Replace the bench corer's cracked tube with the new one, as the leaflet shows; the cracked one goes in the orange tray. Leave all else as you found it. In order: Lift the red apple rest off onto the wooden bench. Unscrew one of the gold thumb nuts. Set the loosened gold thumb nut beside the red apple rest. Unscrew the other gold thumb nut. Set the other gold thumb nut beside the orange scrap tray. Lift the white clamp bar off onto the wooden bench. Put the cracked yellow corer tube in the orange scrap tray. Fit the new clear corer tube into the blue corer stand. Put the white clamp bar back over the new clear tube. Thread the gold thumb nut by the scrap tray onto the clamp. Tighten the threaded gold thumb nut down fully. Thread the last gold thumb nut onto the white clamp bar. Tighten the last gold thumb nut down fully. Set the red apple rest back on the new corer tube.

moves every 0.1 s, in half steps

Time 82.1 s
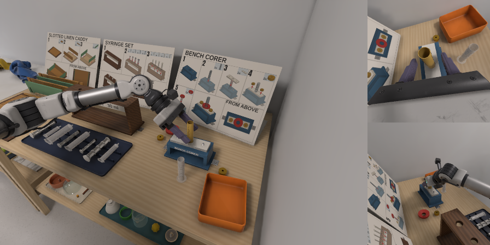C537 R506609378570565470460500408061e378584375

R500508500
R499506502
hold
hold
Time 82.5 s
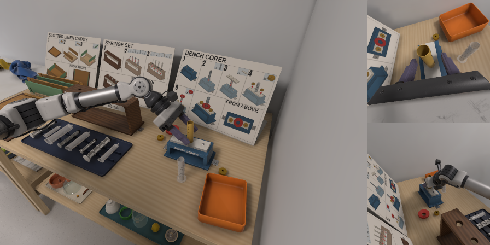C537 R506611378570565470460500408061e378584375

hold
R498510499500500500496
R498520499500500500493
R498524499
R499522502
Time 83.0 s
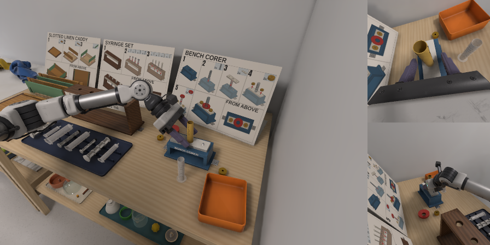C537 R505614378570565470460500408061e378586374

R499514502
hold
hold
R500498500500500500480
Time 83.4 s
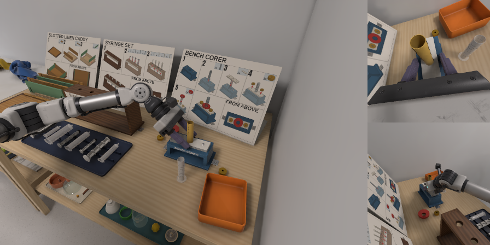C537 R505616378570565470460500408054e377587374

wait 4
R500500500500500500490
hold
hold
R500490500
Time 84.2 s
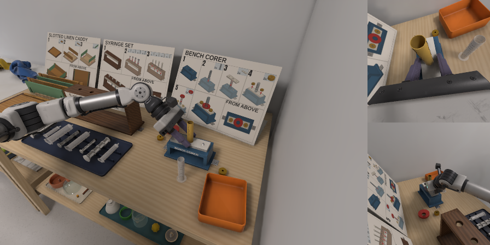C537 R505616378570565470460500408041e378587374

R500476500
R500456497
R500442497
R500434500
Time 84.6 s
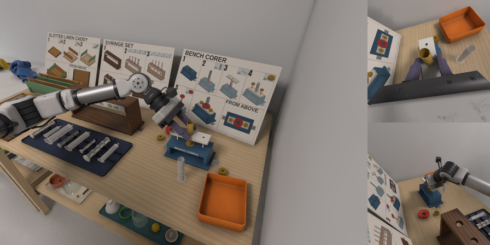C537 R505605378570565470460500408041e378582375

R500432500
R500432500
R497434497
R481444495
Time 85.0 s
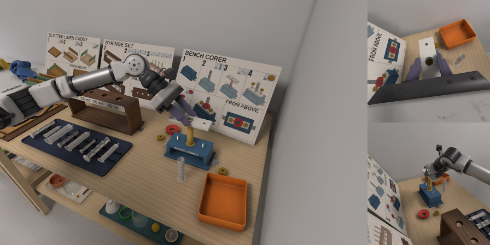C537 R505591378570565470460500408041e378574377

R457460490
R428490484
R406516478
R401544477
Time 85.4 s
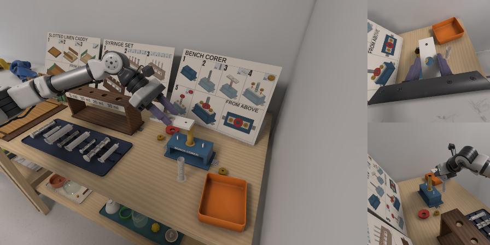C537 R488590374570565470461501408041e365575375

R409564478
R426586482
R445600488
R464608490e466568463
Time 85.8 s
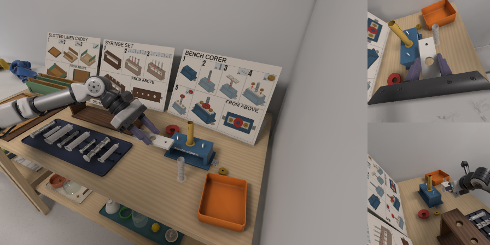C537 R475606371570564470460500408041e348587367

R477610494e480564468
R487594497e491550474
R494572500
R499548502
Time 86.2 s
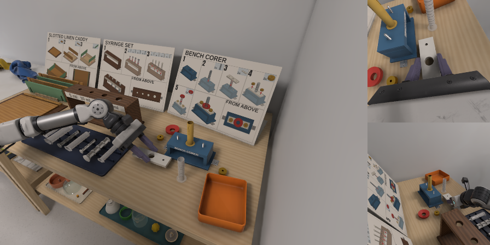C537 R472626370570564470460500408041e345598362

R500528500
R500514500
R500506500500500500513
R500502500
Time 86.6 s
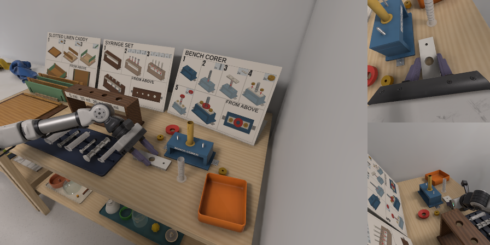C537 R472630370570565470460500408041e345600361

hold
hold
hold
hold
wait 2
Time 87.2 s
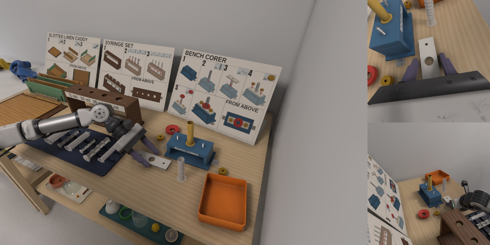C537 R472630370570565470460500408054e345600361

R500482500
R502464501
R513448503500492500500
R527440505500482500500
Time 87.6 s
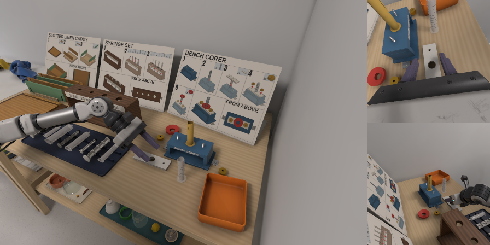C537 R473622371571565473464500407054e345597362

R539436509500472497500
R545438512500466497500
R548440514500462497500
R549442513500462497500e529464524
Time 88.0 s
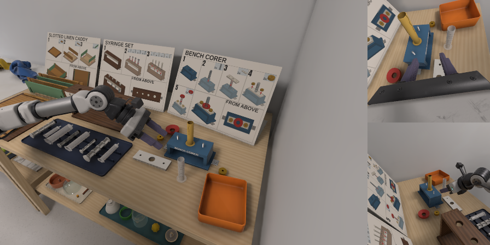C537 R483609373577564491489500401054e349588368

R549444513501462496500e538470524
R548444514501462496500e543472523
R549446513500462497500
R549452513500466497500
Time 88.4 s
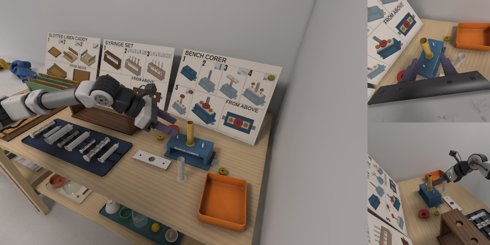C537 R494597376577562513516500401054e359581373

R542472512500476497500
R532494509498486499500
R517508504
R504514501
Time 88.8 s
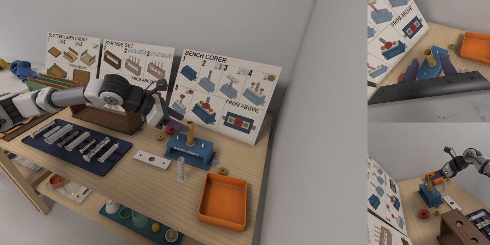C537 R500596377576562519525500403054e368579375

R500512500
R500508500
hold
hold
R500502500
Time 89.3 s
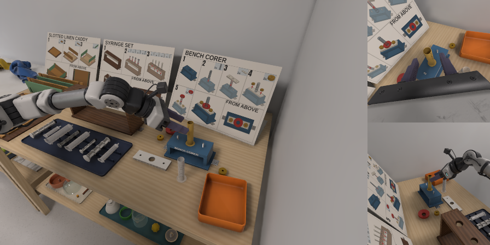C537 R500598377576562519525500403054e367581375

hold
hold
hold
R506506502
R513512503500500500488
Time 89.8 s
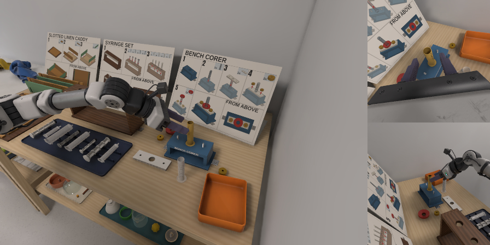C537 R500598378576562519525500403054e368581375

R526522506
R532526509
R528524508
R519516505
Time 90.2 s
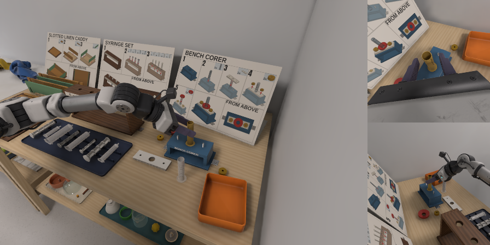C537 R505603379576562519525500403051e373583375

R510508503
hold
hold
R498500499500500500474
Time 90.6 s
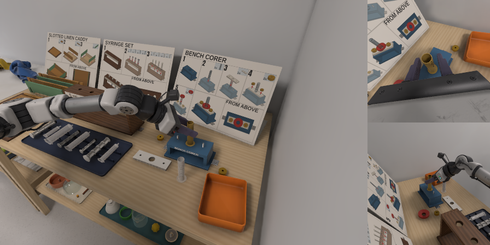C537 R507604379576562519525500403042e374584375

hold
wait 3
R500500500500500500494
hold
hold
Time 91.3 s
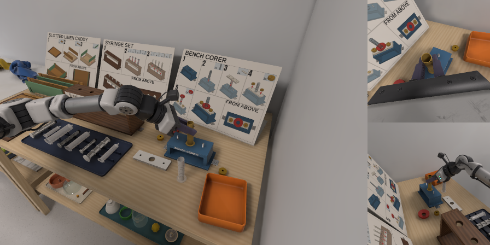C537 R507604379576562519525500403019e374584375

R500488500
R501476498
R509472484
R517476464
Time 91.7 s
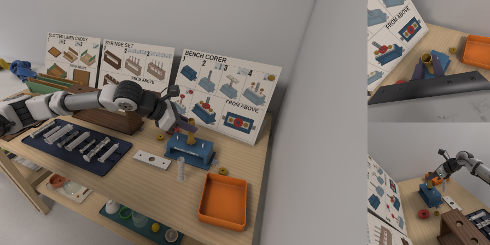C537 R508600377576562519525500403019e375582375

R529482441501498498500
R540490421
R545496409500498500500
R544498407
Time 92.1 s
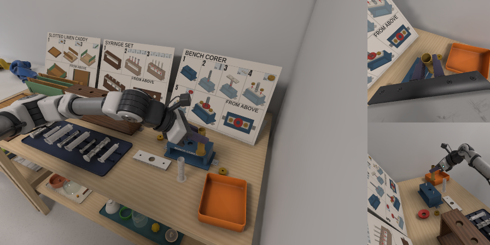C537 R515598362576561520526500403019e386581375

R546500405500498500500e578494495
R546504405
R544510407
R542516413500498500500
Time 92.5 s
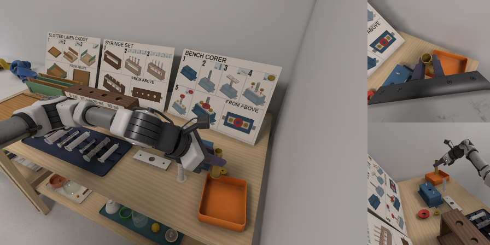C537 R525599340576561521527500404019e403581373

R534524432
R523528454
R510526479
R502520494
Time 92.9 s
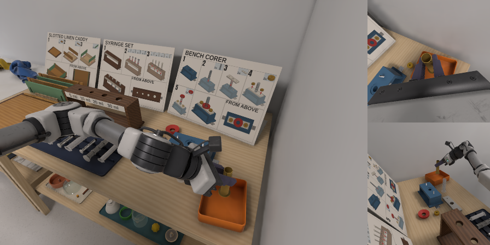C537 R529605331576561522528500404019e413584369

R500512500
R500508500
hold
hold
hold
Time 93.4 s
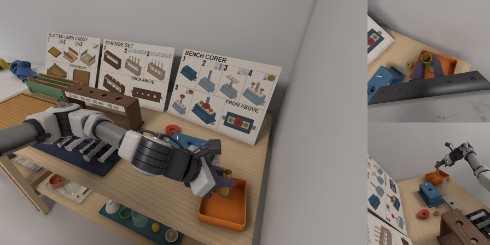C537 R529606331576561522528500404019e412585369

R500514500
R500528500
R500542503
R500548500
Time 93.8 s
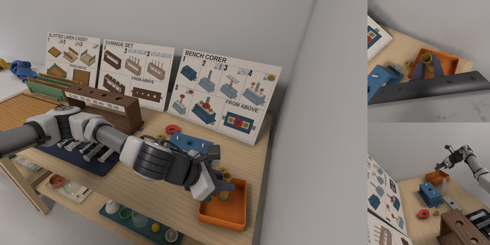C537 R529611331576561522528500404019e411588368

R500538500e495516496
R500522500e494506500
R500510500
R500506500500500500528
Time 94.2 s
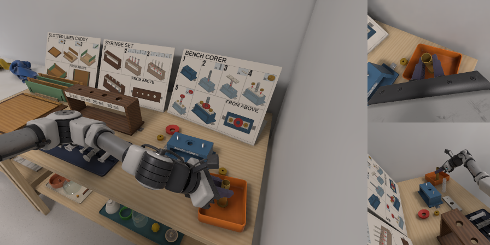C537 R529617331576561522528500404019e410591368

hold
hold
hold
hold
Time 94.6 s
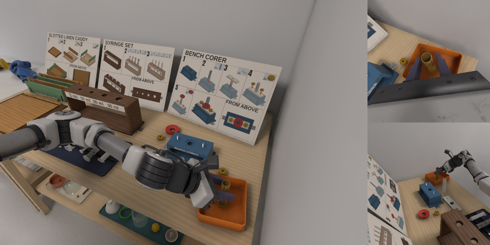C537 R529617331576561522528500404038e410591368

hold
hold
hold
R490492497
R480484493
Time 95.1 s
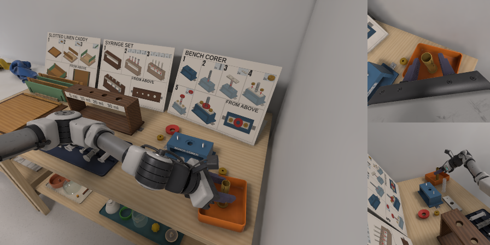C537 R529617331576561522528500404047e410591368

R468474491
R461468491
R463466498
R466466513499498502503
